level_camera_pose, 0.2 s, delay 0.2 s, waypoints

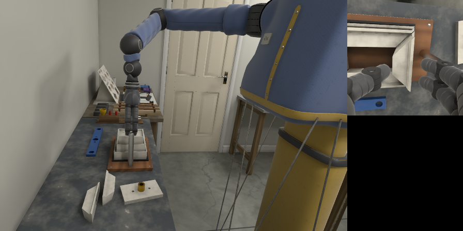R -154 394 913, 4 99 -16, 17 -17 -97, 46, tips 0 -35 176, 15 33 178, -15 34 178. Camera 551, 3 33 94, 100 -9 0
R462598478504599484517483403046t500500500i500500500m500500500

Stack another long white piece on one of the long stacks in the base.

R459593478504599484517483403039t500502500i500498500m500498500
